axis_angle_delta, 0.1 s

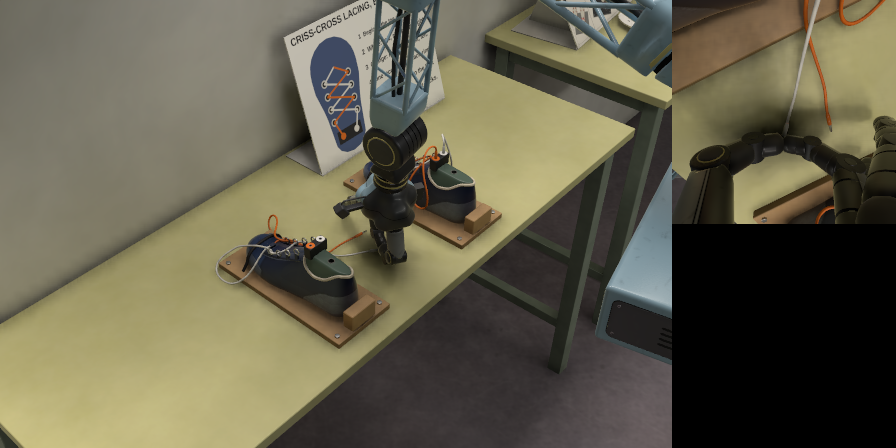R 639 -127 11, 12 -10 -99, 76 -64 15, 0, tips 0 -11 158, 30 117 163, 0 6 160, -30 117 163. Base. Camera 60 969 1087, 41 -66 -63, -86 -52 -2

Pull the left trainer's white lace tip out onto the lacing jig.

position: 0.2 0.2 -0.5; rotation: -0.48 -0.62 0.62 0.2; gripper: 0.1; thumb: 0.0 0.3 -0.2; index: 0.0 -0.3 0.2; middle: 0.0 -0.4 -0.2; ring: 0.0 -0.2 0.1
base: 0.0 0.0 0.0
